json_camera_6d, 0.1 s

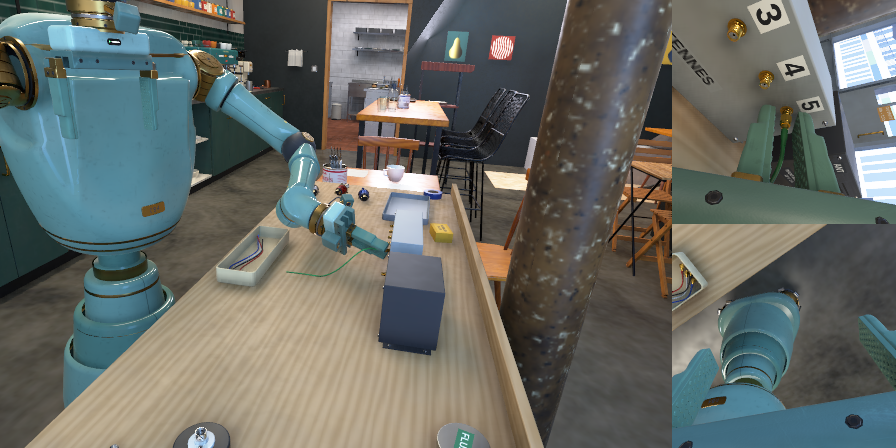R -309 -137 588, -5 94 35, -50 28 -82, 110. L 89 50 838, 84 41 -36, -6 -58 -81, 15. Base. Camera 1255, 5 -94 -35
{"right": {"position": [-0.309, -0.137, 0.588], "rotation": [0.866, 0.216, -0.452, -0.498, 0.278, -0.822], "gripper": 0.110}, "left": {"position": [0.089, 0.050, 0.838], "rotation": [0.543, -0.705, 0.455, -0.065, -0.576, -0.815], "gripper": 0.015}, "base": [0.000, 0.000, 0.000]}

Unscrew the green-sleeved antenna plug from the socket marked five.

{"right": {"position": [-0.309, -0.137, 0.588], "rotation": [0.866, 0.216, -0.452, -0.498, 0.278, -0.821], "gripper": 0.110}, "left": {"position": [0.089, 0.050, 0.837], "rotation": [0.503, -0.855, 0.124, -0.130, -0.216, -0.968], "gripper": 0.015}, "base": [0.000, 0.000, 0.000]}
